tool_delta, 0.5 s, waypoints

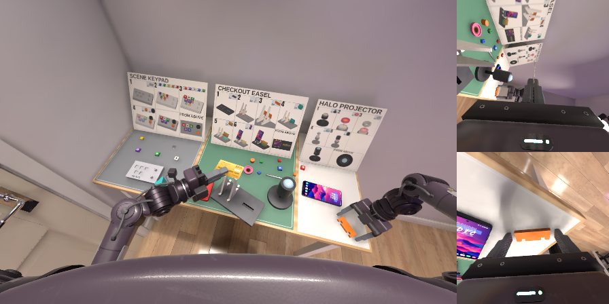R 476 738 171, -34 93 -13, 36 0 -93, 90. L -15 500 280, 86 9 50, 0 -98 17, 0. Base. Head 0 54. Camera 754, 0 81 58, 100 0 0

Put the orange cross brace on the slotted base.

R500500500500499500473 L500500500500500500501 B500500500
